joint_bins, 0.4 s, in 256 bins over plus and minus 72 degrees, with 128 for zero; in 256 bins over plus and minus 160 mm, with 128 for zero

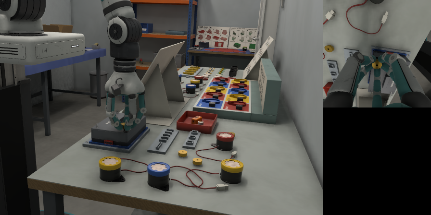R joints 17 31 126 0 23 -151, 454 -117 877, 0 0 -100, -71 71 0, 19, tips 0 -18 145, 17 -6 146, 10 14 146, -10 14 146, -17 -6 146. Torso joints 734. Base. Camera 758 -904 1168, -24 93 -28, 97 26 4

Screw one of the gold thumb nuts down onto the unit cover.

128 130 128 128 127 132 7 128 128 128 128 128 128 128 128 128 128 128 128 128 128 128 128 128 128 128
